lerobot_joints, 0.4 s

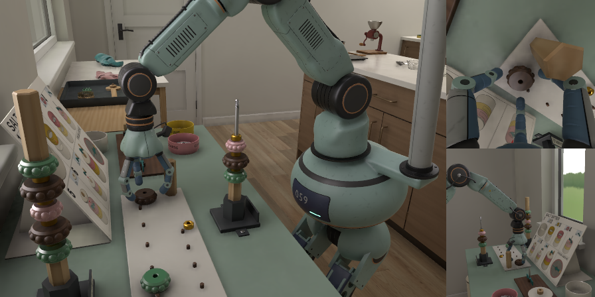R joints 10 28 95 3 47 -99, 499 -88 43, 0 0 -100, 5 100 0, 69, tips 0 -43 147, 37 21 147, -37 21 147. Torso joints 234. Camera 765 679 460, -49 -79 -37, -85 53 1
{"j1.pos": 9.8, "j2.pos": 28.3, "j3.pos": 94.7, "j4.pos": 2.6, "j5.pos": 47.4, "j6.pos": -98.5, "grip.pos": 48, "thumb_x.pos": 0.0, "thumb_y.pos": -42.7, "thumb_z.pos": 146.6, "index_x.pos": 36.6, "index_y.pos": 21.0, "index_z.pos": 146.8, "middle_x.pos": -36.6, "middle_y.pos": 20.9, "middle_z.pos": 146.8, "t1.pos": 234.0}

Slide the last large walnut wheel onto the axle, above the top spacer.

{"j1.pos": 9.8, "j2.pos": 29.9, "j3.pos": 95.1, "j4.pos": 2.6, "j5.pos": 45.3, "j6.pos": -98.6, "grip.pos": 48, "thumb_x.pos": 0.0, "thumb_y.pos": -42.8, "thumb_z.pos": 146.6, "index_x.pos": 36.0, "index_y.pos": 21.0, "index_z.pos": 146.7, "middle_x.pos": -35.8, "middle_y.pos": 20.6, "middle_z.pos": 146.8, "t1.pos": 234.0}
